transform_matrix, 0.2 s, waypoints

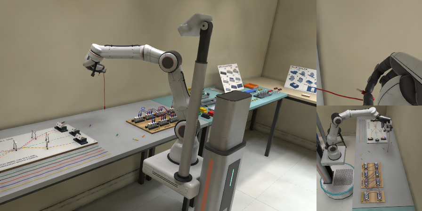R 744 44 355, 20 -83 -52, 97 24 -1, 0, tips 26 55 155, 29 75 157, 9 64 89, -15 61 80, -31 59 72. Base. Camera -766 1263 785, 61 -73 -31, -74 -66 12
matrix: -0.131 0.972 0.197 0.744 0.503 0.236 -0.831 0.044 -0.854 -0.010 -0.520 0.355; gripper: 0.000; thumb: 0.026 0.055 0.155; index: 0.029 0.075 0.157; middle: 0.009 0.064 0.089; ring: -0.015 0.061 0.080; little: -0.031 0.059 0.072
base: 0.000 0.000 0.000

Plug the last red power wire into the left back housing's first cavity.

matrix: -0.119 0.968 0.223 0.765 0.462 0.253 -0.850 0.014 -0.879 0.002 -0.477 0.354; thumb: 0.028 0.068 0.148; index: 0.029 0.063 0.149; ring: -0.015 0.061 0.079; little: -0.031 0.059 0.073
